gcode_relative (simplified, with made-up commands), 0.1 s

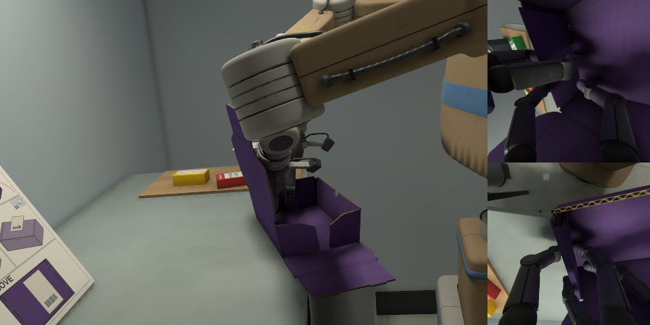R 418 -84 25, 13 5 -99, -28 96 1, 3, tips 0 -8 144, 0 11 145. L 447 -50 43, 29 -61 -73, -20 71 -67, 30, tips 0 21 146, 0 -26 148. Base. Camera 175 809 344, 34 -91 -24, -94 -32 -11

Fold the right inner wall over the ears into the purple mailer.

T1 G91 G1 X0.0 Y0.0 Z0.0 A0.0 B0.0 C0.0 S0.0
T2 G91 G1 X-0.7 Y0.2 Z-0.2 A0.0 B0.0 C0.0 S15.4
T2 M100 (index) 0.0 0.7 -1.1
